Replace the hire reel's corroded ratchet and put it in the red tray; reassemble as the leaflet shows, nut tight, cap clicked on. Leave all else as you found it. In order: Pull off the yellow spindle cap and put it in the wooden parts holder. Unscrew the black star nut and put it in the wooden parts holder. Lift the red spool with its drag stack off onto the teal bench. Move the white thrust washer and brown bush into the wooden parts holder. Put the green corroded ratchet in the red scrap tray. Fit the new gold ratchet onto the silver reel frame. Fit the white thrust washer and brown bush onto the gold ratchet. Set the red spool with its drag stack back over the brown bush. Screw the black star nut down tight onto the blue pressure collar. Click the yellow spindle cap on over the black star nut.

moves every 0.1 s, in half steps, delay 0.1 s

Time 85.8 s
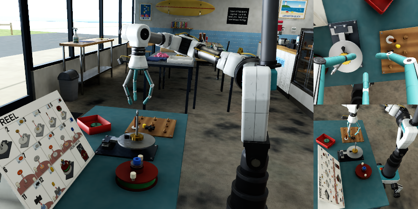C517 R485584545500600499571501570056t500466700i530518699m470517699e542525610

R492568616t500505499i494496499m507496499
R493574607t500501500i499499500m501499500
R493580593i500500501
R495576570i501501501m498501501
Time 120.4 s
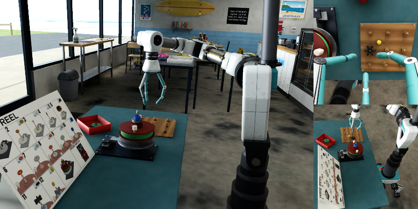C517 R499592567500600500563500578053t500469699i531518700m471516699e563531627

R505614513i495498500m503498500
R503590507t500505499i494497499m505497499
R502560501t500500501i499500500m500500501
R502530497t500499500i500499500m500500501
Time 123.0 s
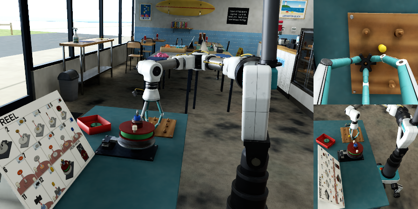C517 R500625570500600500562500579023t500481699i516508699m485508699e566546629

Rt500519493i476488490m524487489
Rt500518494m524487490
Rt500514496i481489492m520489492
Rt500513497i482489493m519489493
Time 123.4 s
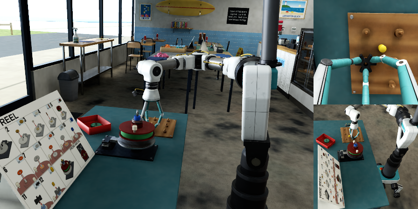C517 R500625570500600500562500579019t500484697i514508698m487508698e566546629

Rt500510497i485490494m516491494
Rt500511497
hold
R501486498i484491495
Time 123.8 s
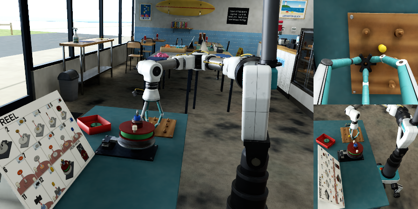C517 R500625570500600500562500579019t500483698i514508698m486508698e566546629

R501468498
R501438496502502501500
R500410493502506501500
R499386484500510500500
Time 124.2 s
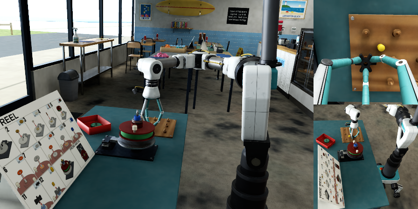C517 R500621571500600500562500578020t500483698i515508699m487508698e567545629

R497372476500514500500
R492370460500514500500
R487372445500514500500e456440472
R481386426501514498500
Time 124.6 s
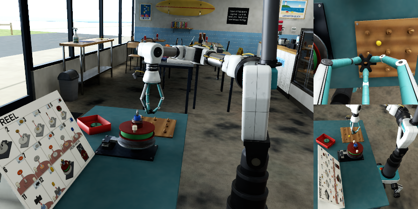C517 R500600567499600500567501574020t500483698i515508699m487508698e564537628

R478400409501514498500
R475422390501516498500
R471444377500516500500
R470462369500514500500
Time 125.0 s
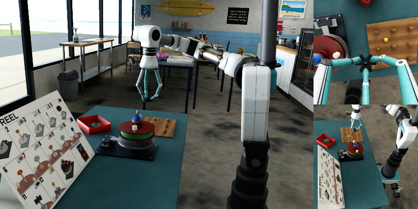C517 R496582553500600500574500568020t500483698i515508699m487508698e552526619

R466472367500514500500
R470482372500514500500e427474412
R472494380499514502500
R479508407499510502500i483492494
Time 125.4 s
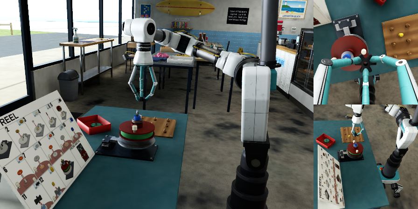C517 R490577530501600501579499561020t500483698i515508699m487508698e536521603

R486520436499508502500
R494520467
hold
hold
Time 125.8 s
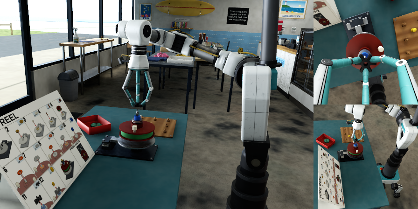C517 R487579517500600500583499556020t500484698i514508699m486508698e530520594

hold
hold
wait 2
R501500496
hold
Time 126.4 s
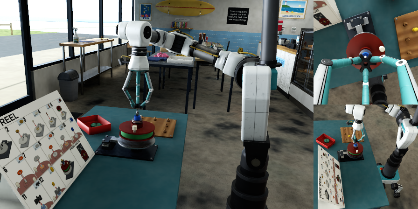C517 R487580517500600500583500556020t500484698i514508699m486508698e530521594

hold
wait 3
R501500498
R501504498
R501508498
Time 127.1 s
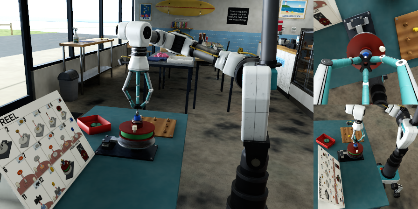C517 R487580517500600500583500556020t500484698i514508699m486508698e530521593

R502510497
R502510497t500511497i483491493
R502510497
R501510498
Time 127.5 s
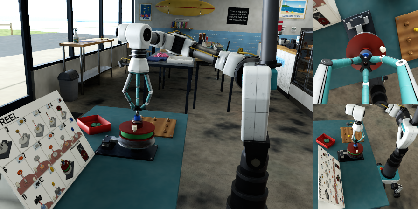C517 R487583517500600500583500556020t500483698i514508699m486508698e529522594

R501510498
R501510498
R501510498
R501510498
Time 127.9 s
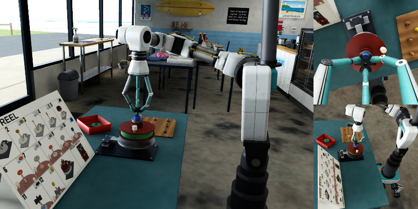C517 R487584517500600500583500556020t500483698i514508699m486507698e529523594

R502512497
R502512497
R501510496
R500508497
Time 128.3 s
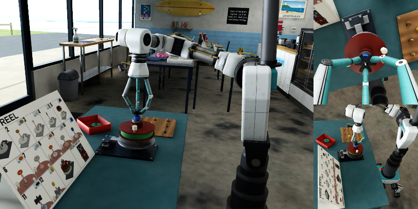C517 R487587517500600500583500556020t500483698i514508699m486507698e529524594

R502506497
hold
R501498498t500512496i482490493m518490493
Rt500513496i481490492m519490492
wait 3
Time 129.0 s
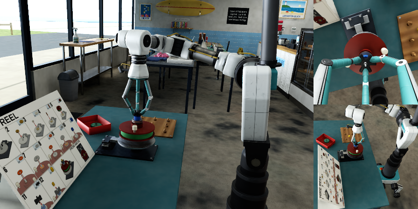C517 R487588517500600500583500556019t500483698i514508698m486507698e529525594

hold
R502498497500538500500t500511497i484491494m517491494
R502500497500578500500
R502500497500606500500
R500500497500608500500t500508497i487494495m513493495
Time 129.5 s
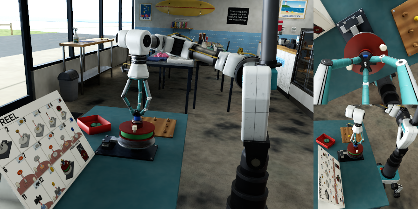C517 R487588517500600500597500524020t500483698i515507699m487508699e529524594

R500498497500576500500t500503499i495498499m504498499
R502498497500540500500t500499500i500501500m499500500
R512496496i501501500m499500500
R525498496t500498500i501501500m498501500
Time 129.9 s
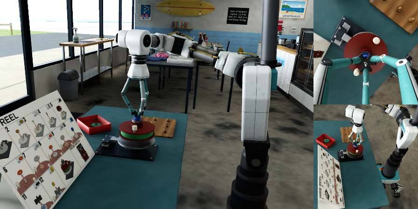C517 R487588517500600500599500490022t500481699i516508699m486508699e530523595

R536498494t500498500i502502500m498502500
R542498495t500497500i504506500m495506500
R537498499t500493499i509512500m489511500
R529500508t500490499i514517500m484516500
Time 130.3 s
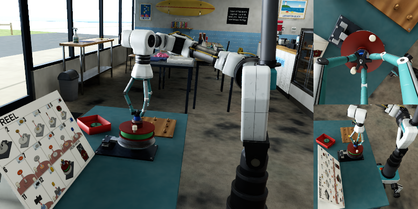C517 R491587516499600500599501489040t500467700i522508699m479509699e531523596

R523500516t500489498i516512500m483511500
R520500524501500498500t500486498i515508500m486508500
R527498524t500487499m492503501
R532498520i504501500
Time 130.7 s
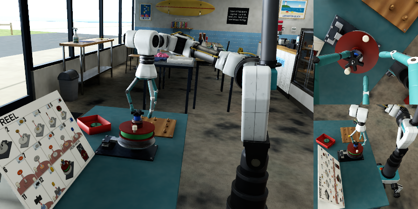C517 R495588519499600500599501490084t500448698i540524699m460524699e533523599

R543498508m499500500
R548498494t500502501
R547498474t500505501
R539498459t500507501e490488483
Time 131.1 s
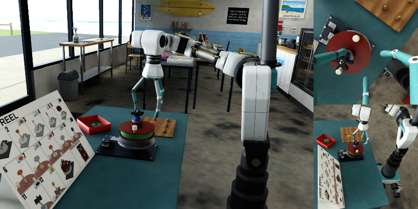C517 R502588521499600500599501490091t500442699i542524699m458524699e536523603

R520500448t500508500
R501500442t500507500
R481500447t500505500
R464500458t500503500
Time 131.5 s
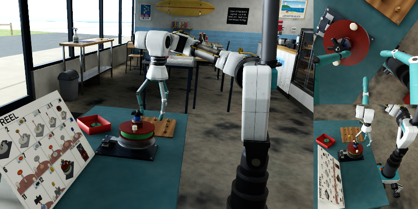C517 R505588513500600500599500489084t500452699i542524699m458524699e533521598

R453500477
R448498498t500498500
R455498519
R463498535t500495500
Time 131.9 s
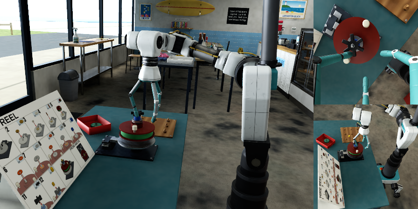C517 R497588510500600500599500490082t500455699i542524699m458524699e529521592

R482498546t500495500
R500498552t500495500
R521498547t500496501
R538498536
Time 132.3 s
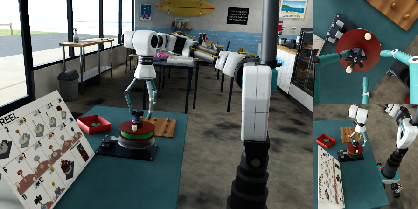C517 R494588518500600500599500490086t500449699i542524699m458524699e532522597

R549498517
R554500499t500502500
R549500478t500504500
R539500462
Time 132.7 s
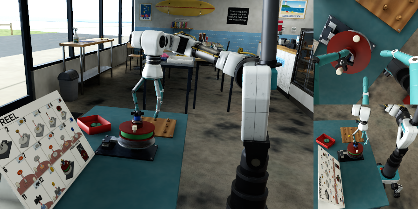C517 R502588521499600500599501490088t500446700i542524699m458524699e536523603

R523498450t500505500
R505498445t500506499
R483498447
R467498457
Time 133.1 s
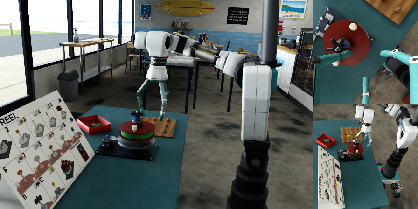C517 R505588514500600500599500490083t500453699i542524699m458524699e533522598

R454500475
R450500494t500498500
R452500516t500497501
R463498532t500495501
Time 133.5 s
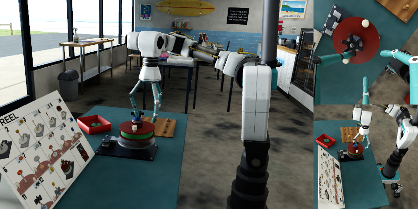C517 R498588510500600500599500490082t500455699i542524699m458524699e529522592

R478498546t500495501
R498498552t500496500
R518498547t500496500
R535500537e532500542
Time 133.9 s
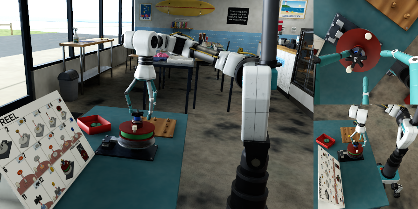C517 R494588518500600500599500490085t500450700i542524699m458524699e531523597

R548500519e528496534
R552498502t500502500
R550498481t500503500
R542498464t500504500
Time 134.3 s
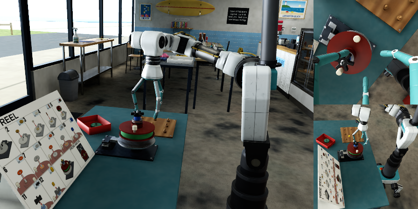C517 R501589521499600500599501490087t500447700i542524699m458524699e536523603

R526498450t500505499
R507498444t500506499
R486498446
R468500455t500502500
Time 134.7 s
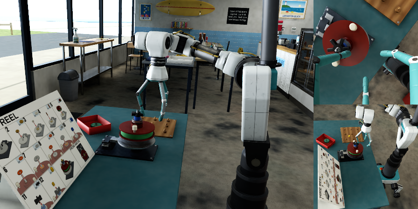C517 R505589514500600500599500490083t500453699i542524699m458524699e533521599

R455500473t500499501
R450500492
R452498513t500497501
R459498530t500495500
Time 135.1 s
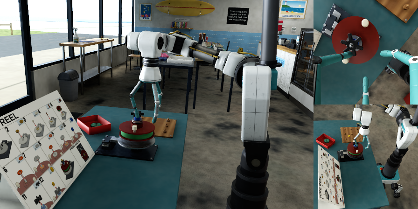C517 R498589510500600500599500490082t500455700i542524699m458524699e529522592

R476498544t500495500
R496498551t500495500
R517498549
R533498540
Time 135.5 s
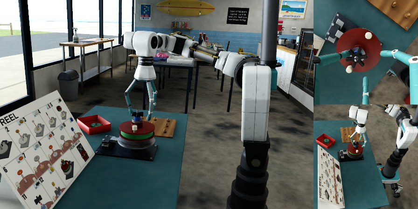C517 R494589517500600500599500490085t500450700i542524699m458524699e531523596

R547500523
R553500505
R551498482t500503500
R543498467t500504500
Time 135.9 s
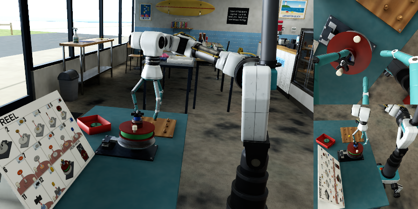C517 R501589521499600500599501490088t500446700i542524699m458524699e536523603

R527498451t500505500
R509498445t500506499e473492462
R489498446e473490459
R472500453
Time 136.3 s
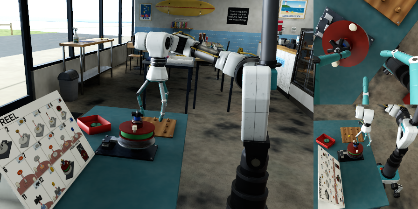C517 R505589514500600500599500490084t500452699i542524699m458524699e533522599

R460500470
R457500485t500498501
R464498499
R471498507t500496501
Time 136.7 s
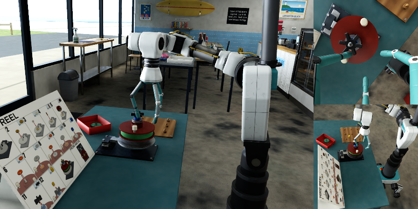C517 R499589509500600500599500490082t500455699i542524699m458524699e529521593

Rt500495500
Rt500495500
R500498500
hold
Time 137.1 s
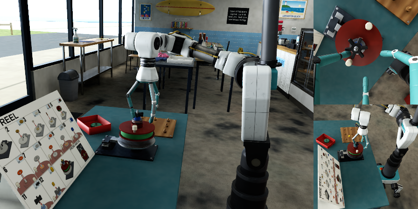C517 R496589510500600500599500490084t500451699i542524699m458524699e529522592

Rt500497500
hold
hold
hold
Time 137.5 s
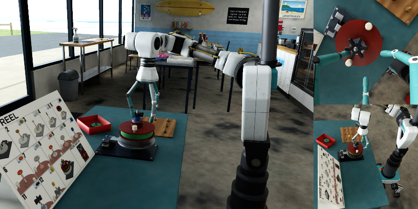C517 R496589511500600500599500490086t500449699i542524699m458524699e529522593

R494498488
R481498485t500500501
R461498514t500501500
R446498550500494500500t500503500i497499500m502499500
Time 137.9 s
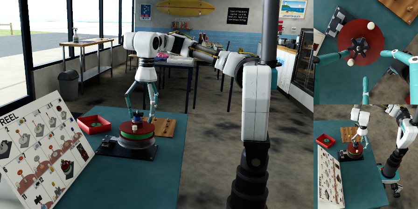C517 R494589509500600500599500490086t500449700i542524699m458524699e528522591

R455498554500460500500t500508499i493496500m507496500
R477498533500422500500t500512500i490494500m510494500
R494498508502392501500t500511500i496497500m504498500
R500498497502382501500t500505500i496498500m504498500
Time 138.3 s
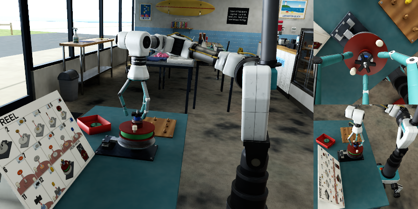C517 R487589517500600500596500527065t500461700i534519699m466520699e529525595

R501498496502380501500t500502500i496498500m504498500
R501498496500380500500t500508498i487493498m513492498
R502498497500380500500t500502500i499499500m502499500
R502498497500380500500t500499501m497501501e499510502
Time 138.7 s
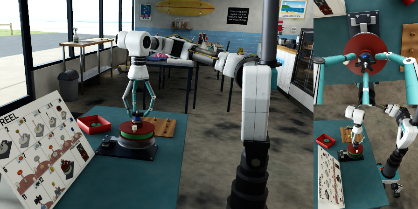C517 R487589517500600500562500579049t500467698i526515698m474515698e529527594

R502498497500380500500t500496501
R502498497500380500500
R501498498500380500500m499501500
R501498498500386500500
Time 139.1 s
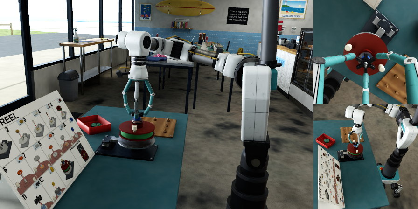C517 R487589517500600500494500600059t500464699i531518699m469518700e528528594

R501498498500420500500
hold
hold
Rt500503500i498499500m503498499
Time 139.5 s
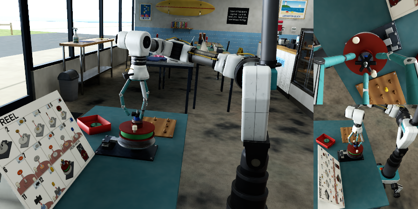C517 R487589517500600500452500588060t500464699i531518699m468518700e528530594

Rt500508500i493496500m508495499
Rt500512500i490494500m511494500
Rt500512500i490494500m510494500
Rt500502500i498499500m502499500
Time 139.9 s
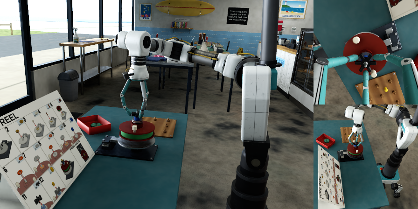C517 R487589517500600500452500588036t500476699i521512699m479512699e528530594

Rt500509498i489494497m511494497
Rt500503500i497498500m503498500
Rt500506498i493496498m507496498
Rt500511497i487493496m513493496
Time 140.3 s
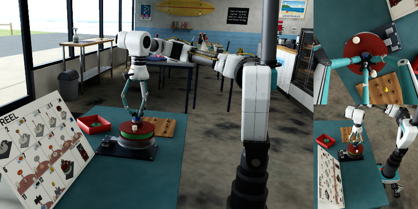C517 R487589517500600500452500588026t500480699i517510698m483509699e528530594

Rt500515495i482490493m519490493
Rt500514495i482490493m518490493
R502498497t500512496i485491494m516492494
Rt500506498i492495497m509496497
Rt500505499i493496498m508496498
Rt500504499i494496498m507496498
hold
R501498498500506500500t500504499i494496498m507497498
R501498498500540500500
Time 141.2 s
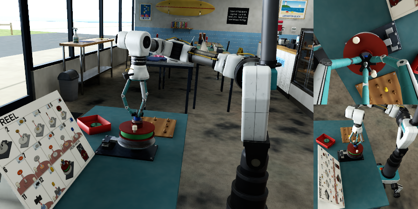C517 R487589517500600500452500588022t500482698i515509698m485508698e528530594

R501498498500580500500i495497498
R502498497500610500500i494498498m505496498
R501498496500622500500t500504499e505486503
R500498497502626501500t500506499i491498498m506494498
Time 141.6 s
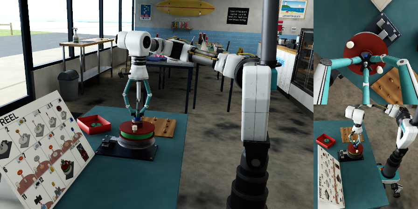C517 R487589517500600500497500600022t500482698i516508698m486509698e528529594

R500498497502626501500
R500498497500626500500t500507498i489497497m508493497
R501500498500626500500
R501500498500626500500t500506499i490498498m507492498
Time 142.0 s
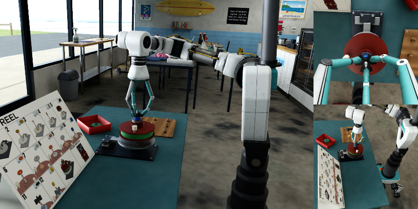C517 R487589517500600500566500575022t500483698i516508698m486510698e529527594

R501498498500626500500t500504499i492499498m504493498
R500498500500626500500i492501499m502493499e506480502
R500500500500624500500t500502500i493503499m500494499
R500500500500612500500i496501500m500497500
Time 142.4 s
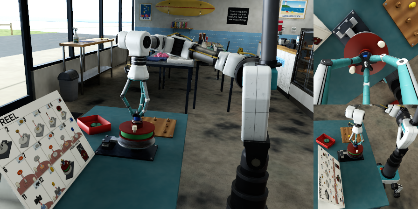C517 R487589517500600500600500509023t500482699i517507699m487510699e529524595

R502500501500594500500t500501500i496501500
R502500501501568498500i496502500m498496500
R503500502501548498500
R503500502501534498500
